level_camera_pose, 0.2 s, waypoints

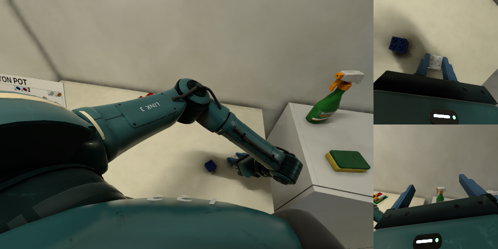R 431 20 150, 10 7 99, 95 -30 -8, 110. L 179 535 315, -34 74 58, 87 1 50, 31. Base. Head 33 48. Camera 1300, 0 74 67, 100 0 0
R608505287510507599595470492110 L545634329466574558587501550031 B500500500 E500500

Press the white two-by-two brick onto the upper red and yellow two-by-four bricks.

L545634329466574558587501550000
